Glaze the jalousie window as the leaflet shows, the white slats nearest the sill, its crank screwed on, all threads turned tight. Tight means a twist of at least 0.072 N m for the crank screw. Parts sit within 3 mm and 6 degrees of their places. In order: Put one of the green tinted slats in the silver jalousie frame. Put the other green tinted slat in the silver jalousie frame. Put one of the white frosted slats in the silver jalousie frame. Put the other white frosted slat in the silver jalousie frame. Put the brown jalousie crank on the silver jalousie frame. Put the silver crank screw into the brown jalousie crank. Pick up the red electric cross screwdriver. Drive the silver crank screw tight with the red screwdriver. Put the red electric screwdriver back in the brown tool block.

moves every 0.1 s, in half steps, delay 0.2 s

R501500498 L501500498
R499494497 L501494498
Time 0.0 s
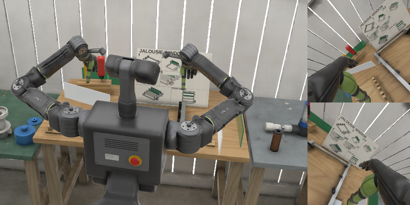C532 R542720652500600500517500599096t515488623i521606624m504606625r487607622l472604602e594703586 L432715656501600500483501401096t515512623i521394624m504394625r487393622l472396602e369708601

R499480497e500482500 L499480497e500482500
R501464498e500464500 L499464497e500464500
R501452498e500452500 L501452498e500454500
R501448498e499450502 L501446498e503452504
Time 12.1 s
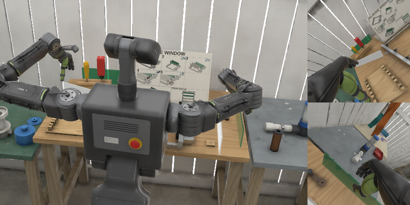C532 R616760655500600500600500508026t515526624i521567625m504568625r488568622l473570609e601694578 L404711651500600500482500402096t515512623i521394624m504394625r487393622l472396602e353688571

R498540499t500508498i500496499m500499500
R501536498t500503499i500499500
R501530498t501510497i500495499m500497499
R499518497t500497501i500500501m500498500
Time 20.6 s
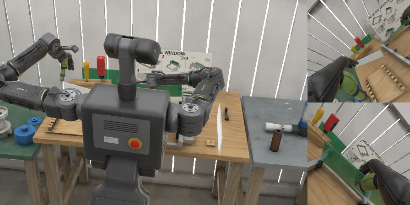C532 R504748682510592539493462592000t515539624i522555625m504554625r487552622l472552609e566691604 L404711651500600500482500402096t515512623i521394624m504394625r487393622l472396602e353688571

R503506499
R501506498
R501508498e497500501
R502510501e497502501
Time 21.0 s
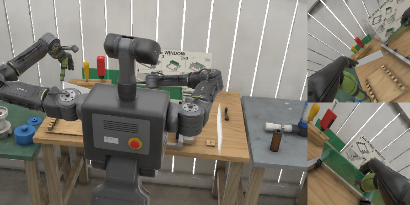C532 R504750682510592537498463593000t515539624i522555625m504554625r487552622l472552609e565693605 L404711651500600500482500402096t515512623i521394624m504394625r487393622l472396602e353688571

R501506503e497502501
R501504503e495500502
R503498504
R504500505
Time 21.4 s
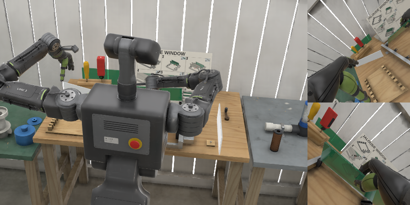C532 R504753683510592537498463593000t515539624i522555625m504554625r487552622l472552609e565693605 L404711651500600500482500402096t515512623i521394624m504394625r487393622l472396602e353689571

R502504501
R498502499
R496504495
R496504495501502503500
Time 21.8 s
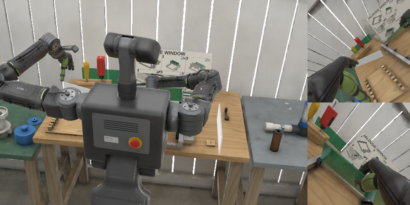C532 R505753684510592537498463593000t515539624i522555625m504554625r487552622l472552609e564694605 L404711651500600500482500402096t515512623i521394624m504394625r487393622l472396602e353688571

R495504497
R498504499501500503500
R501502498501498503500
R503500499501498503500
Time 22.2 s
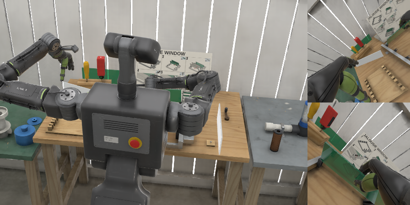C532 R503755684509592537499463593000t515539624i522555625m504554625r487552622l472552609e563695605 L404711651500600500482500402096t515512623i521394624m504394625r487393622l472396602e353688571

R504498500501496503500
R504498502501496503500
R504498502t501519492i497487494m500495497r501496499
R504502500501498503500
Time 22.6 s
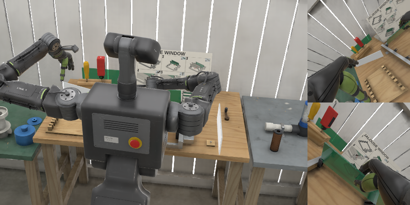C532 R504756684507592537498463593000t515539624i522555625m504554625r487552621l472552609e564696605 L404711651500600500482500402096t515512623i521394624m504394625r487393622l472396602e353688571

R505504498501500503500
R505506498
R505508498
R504506497501500503500
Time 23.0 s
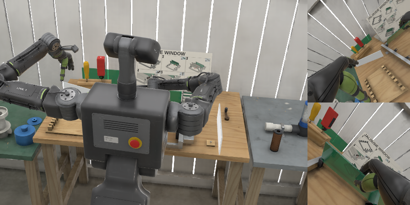C532 R504757685505592538497462593000t514539624i519555625m504553625r487551622l472552609e565697605 L404711651500600500482500402096t515512623i521394624m504394625r487393622l472396602e353688571

hold
R501496498
hold
hold
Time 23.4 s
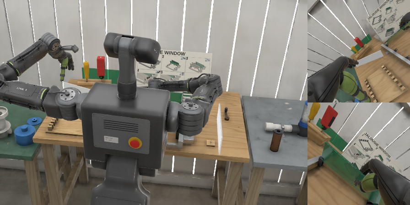C532 R505758685504592538498462593000t514539624i519554625m504553625r487551622l472552609e565698604 L404711651500600500482500402096t515512623i521394624m504394625r487393622l472396602e353688571

hold
R502508501
R503520506
R502530508
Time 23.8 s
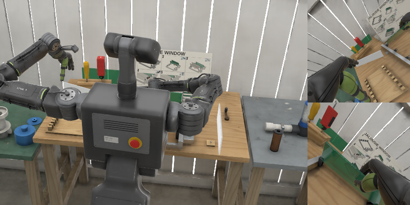C532 R505758685504592538498462592000t514539624i519554625m504553625r487551622l472552609e565698604 L404711651500600500482500402096t515512623i521394624m504394625r487393622l472396602e353688571

R504532509e486514504
R504530509
R502524508
R504518505t502520492i501488495m501497498r501496498
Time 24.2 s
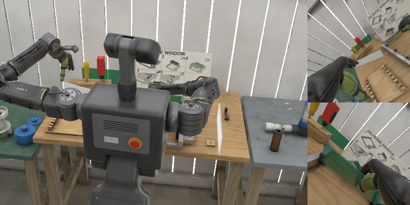C532 R505766688504592538498462593000t514539624i519554625m504553625r488551622l472552609e563702605 L404711651500600500482500402096t515512623i521394624m504394625r487393622l472396602e353688571

R504514502t501515495i501491497m501497499r501497499
R502506501t500505499i500497499m500499500r500499500
Rt500499500i499501500m499501500r500501500l500501500
Rt500497500i499503500m499503500r500503500l500504500
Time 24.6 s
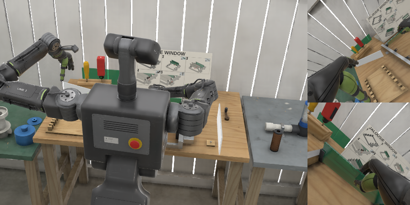C532 R505769689504592538498462592001t515538624i521555625m504554625r488551622l472552609e561705605 L404711651500600500482500402096t515512623i521394624m504394625r487393622l472396602e353689571

Rt500496500i499505500m500505500r500503499l500505500
R504502497t500495499i500506500m500506500r500508499l500510500
Ri501504500r500508500
Rt500498499m500503500l500506500
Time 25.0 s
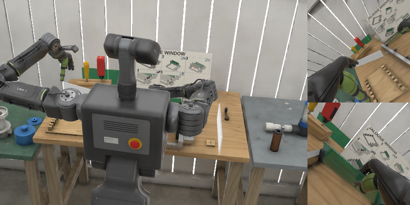C532 R505770689504592538498462592008t515534625i519558625m504557625r488554621l472556609e561705605 L404711651500600500482500402096t515512623i521394624m504394625r487393622l472396602e353689572

Rt500500501
Rt500500501
hold
hold
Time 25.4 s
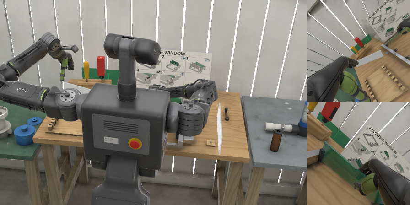C532 R505770689504592538498462592014t515532624i520561625m504561625r488561622l472563609e561705605 L404711651500600500482500402096t515512623i521394624m504394625r487393622l472396602e353689572

R499484493t500495500i501506501m500506501r500506500l501506500
R499466486
R500444479i500505500
R498428474l500502500e522452498
R497430471e520450497
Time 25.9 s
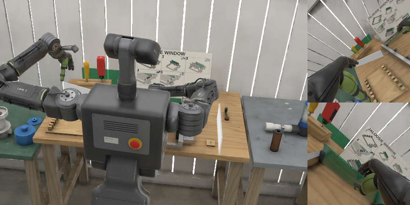C532 R505766688504592538498462592022t515529625i521566626m504565626r488566622l473568610e563704605 L404711651500600500482500402096t515512623i521394624m504394625r487393622l472396602e353689572

R499442477e515460497
R500468487
R501488494
hold
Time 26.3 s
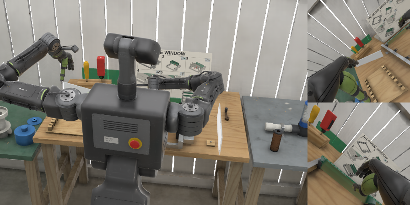C532 R504752683504592538498462592025t515527625i521567625m504567626r488567622l473570609e567694604 L404711651500600500482500402096t515512623i521394624m504394625r487393622l472396602e353688571

hold
hold
B500502495
B500505486
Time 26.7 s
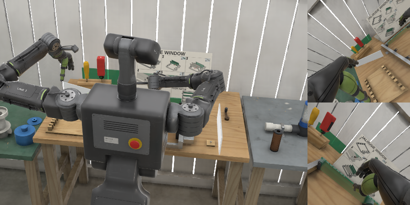C532 R504751682504592538498462592025t515527625i521567625m504567626r488567622l473570609e567693604 L404711651500600500482500402096t515512623i521394624m504394625r487393622l472396602e353689572

B500509476
B501513467
B501516458
R500500500 B501519449
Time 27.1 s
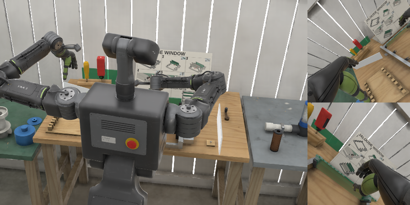C532 R510751681506592538503462592025t515527625i521567625m504567626r488567622l473570609e568693601 L408711655500600500477500403096t515512623i521394624m504394625r487393622l472396602e353689577

B501522442
B502525435
B502526429
B502527426
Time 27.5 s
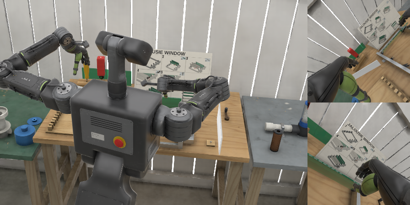C532 R525751677512592536518462591025t515527625i521567625m504567626r488567622l473570609e570693589 L420711668500600500462500408096t515512623i521394624m504394625r487393622l472396602e353689598

B502529422
B503530420
B503530420
B503530421
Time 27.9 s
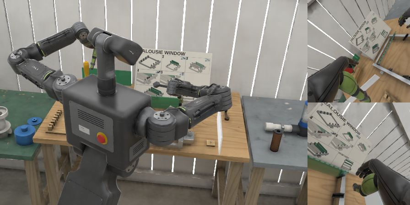C532 R546751667520592533538462584025t515527625i521567625m504567626r488567622l473570609e569693571 L442711682500600500442500419096t515512623i521394624m504394625r487393622l472396602e360688628

B502530422
B502528426
B502526429
B502524435
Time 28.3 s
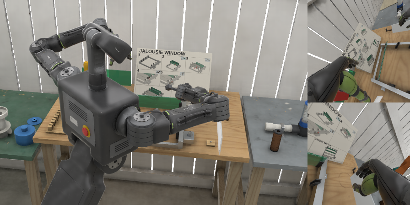C532 R564751652527592527557462573025t515527625i521567625m504567626r488567622l473570609e564693553 L466711691500600500424500435096t515512623i521394624m504394625r487393622l472396602e375688658

B501522442
B501519450
B501516457
B501512467
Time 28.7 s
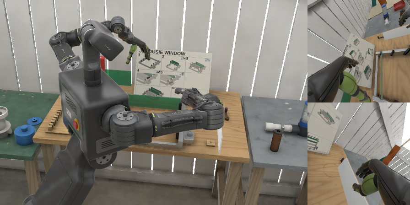C532 R576751637532592521570462561025t515527625i521567625m504567626r488567622l473570609e557693539 L488711694500600500413500451096t515512623i521394624m504394625r487393622l472396602e392688680

B500509476
B500505486
hold
hold
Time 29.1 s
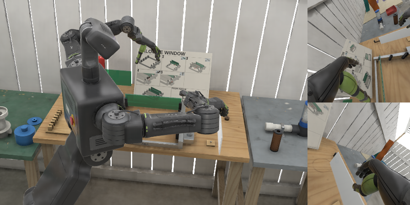C532 R581751629533592518575462554025t515527625i521567625m504567626r488567622l473570609e552693533 L498711694500600500409500459096t515512623i521394624m504394625r487393622l472396602e403688690

hold
hold
R497492476499502502500 L483504516499494502500t500498501i500502501m500502500r500502500l500502501
R497482451498502504500 L465508536496486503500t500489501i500512501m500512500r500512500l500509505
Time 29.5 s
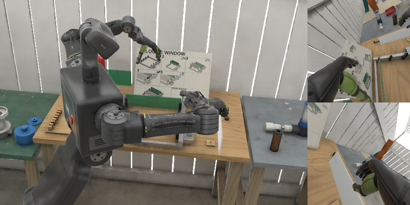C532 R581751628533592518575462554025t515527625i521567625m504567626r488567622l473570609e552693532 L498711693500600500409500459096t515512623i521394624m504394625r487393622l472396602e404688691

R497474428499502506500 L446510555494480503500t500489501r500512500l500508504
R498470413498504508500e506466424 L435512567494474503500t500487500i500512500m500512500r500512500l500507503
R499466400495506509500 L428516580493470505500t500488500i500511500m500512500r500512500l501511503
R496462392494506511500 L423518586493468505500t500487500i500512500m500512500r500512500l500513502
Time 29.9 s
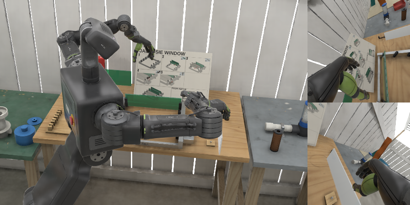C532 R580747617531594517577465553025t515527625i521567625m504567626r488567622l473570609e553691523 L490713703498600496414497449081t515502624i521406625m504405625r488404622l472404607e399690689

R496460387494504511500 L418518590492468507500t500486500i500512500m500512500r500512500l500512501
R498462388496504512500e478468396 L419518589492468507500t500488500i500511500m500512500r500512500
R499462386496506512500e469466396 L418520590492468507500t500490500i500512500m500512500r500512500l499508499
R499462386494506511500 L419520589493468505500t500491500i500505500m500507500r500507500l500503499
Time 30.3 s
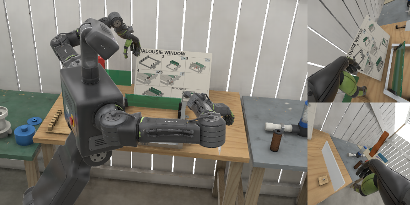C532 R580739594525596513582472551025t515527625i521567625m504567626r488567622l473570609e552684502 L473717722496599488429489431052t515486624i521420625m504419625r488418622l473420610e392693685

R497464385494506511500 L418520590493468505500t500498500i500506500m500505500r500505500l500503500
R497462385494504511500 L419522589494468508500t500497500i500503500m500503500r500503500l500503500
R498462388494504511500 L423526586494468508500m500502500
R498462388494506511500 L423534586494468506500t501488497i500507498m500504499
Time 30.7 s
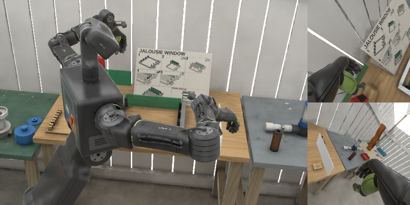C532 R579731569518598509586480548025t515527625i521567625m504567626r488567622l473570609e544679479 L456722742496598480448481417034t515478624i521429626m504429625r488428622l473425609e389693684

R498462388494506511500 L428550580495472504500t500496499i500502499m500502499
R498462388496506512500 L439568567495476504500t500501500i500499500m500501500
R499462386496506512500 L463582539498486504500m500499500
R499464391494504511500 L488590514501494503500m500499501
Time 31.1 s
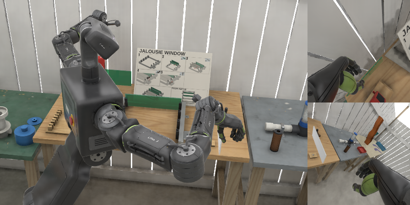C532 R578722545510599505589489545025t515527625i521567625m504567626r488567622l473570609e530681460 L440731760497596473469474409023t516471623i521434624m504432625r488430622l472428609e394692686

R500468402494504511500 L499582502
R500474414495504509500 L501568498
R501480435496504507500 L501550498
R499486454 L500534500
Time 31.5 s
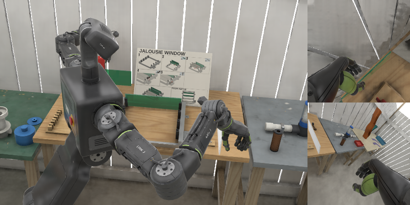C532 R577715523503600502591497542025t515527625i521567625m504567626r488567622l473570609e517687449 L437749764497596472474472408030t515476624i521431625m504431626r488430622l472428609e396692687

R500492475 L500520500
R500498491499500502500 L500508500
L501502498
hold
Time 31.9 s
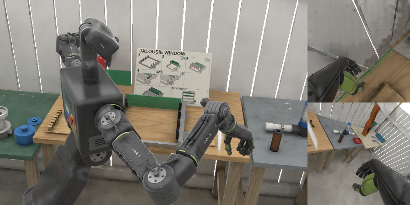C532 R577712515500600500591499541025t515527625i521567625m504567626r488567622l473570609e512689446 L437756764497596473474473407030t515476624i521431625m504431626r488430622l472428609e396693688

hold
hold
hold
L500500500
R503502499 L500502500
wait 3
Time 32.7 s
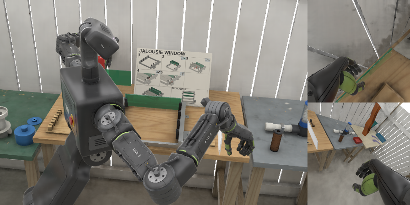C532 R577712515500600500591500541025t515527625i521567625m504567626r488567622l473570609e513689446 L437756764497596473474473407030t515476624i521431625m504431626r488430622l472428609e396693688

L504520500t500496500i500504500m500506499r500505500l500505500
L509540500
L506550501i500504500m500505500r500505500l500505500
L502550501t500497500i500503500
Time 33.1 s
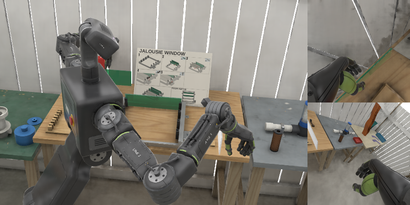C532 R577712515500600500591500541025t515527625i521567625m504567626r488567622l473570609e513689446 L437758764497596473474473407028t515475624i521432625m504432625r488431622l472429609e397693688

L498548499t500497499
L501540498t500498500
L498524499t500495499i500503499m500502499
Lt499500501i500500501m500499500
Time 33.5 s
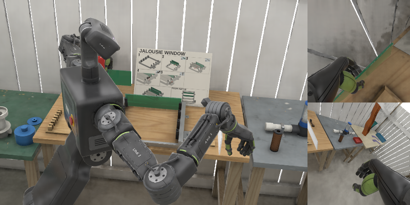C532 R577712515500600500591500541025t515527625i521567625m504567626r488567622l473570609e513689446 L438767764497596472474473408020t515471624i521436625m504437625r488436622l472434609e401694689

Lt500496499i500503499m500501499
Lt500499501i500503500m500504500r500505500l500505500
Lt500497501i500505500
Lr500505500l500505500
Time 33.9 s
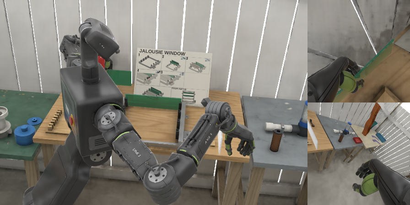C532 R577712515500600500591500541025t515527625i521567625m504567626r488567622l473570609e513689446 L438772764497596473474473407014t515467624i521439625m504437625r488436622l472434609e402695690

Lt500496500i500504500m500504500r500505500l500505500
Lt500494500i500505500m500504501r500505500l500505500
Lt500494500i500506500m500504501r500505500l500505500
Lt500500499i500501500m500505500r500506500l500506500
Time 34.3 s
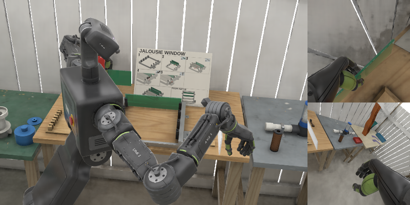C532 R577712515500600500591500541025t515527625i521567625m504567626r488567622l473570609e513689446 L438772764497596473474473407007t515465625i521443625m504443625r488443622l472441609e402695690

Lt500495498i500504498m500501499r500506500l500506500
Lt501486495i499509496m500502498
Lt502478492i499512495m500503497
Lt502477491i499513495m500505498
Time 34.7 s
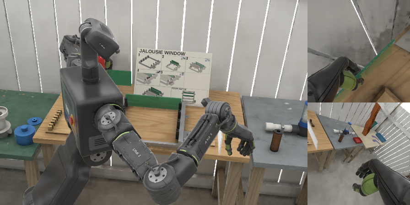C532 R577712515500600500591500541025t515527625i521567625m504567626r488567622l473570609e513689446 L438772764497596473474473407004t515464625i521444626m504446625r488450622l472448609e401694690

Lr501504498
Lt502479492i499514495
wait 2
L501488498
L501474498
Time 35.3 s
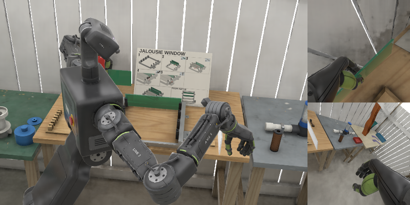C532 R577712515500600500591500541025t515527625i521567625m504567626r488567622l473570609e513689446 L438772764497596473474473407001t516461624i521444626m504446625r488450622l472449609e401694690

L500454500
L500436500t501482492i499516493
L503420499
L503408499
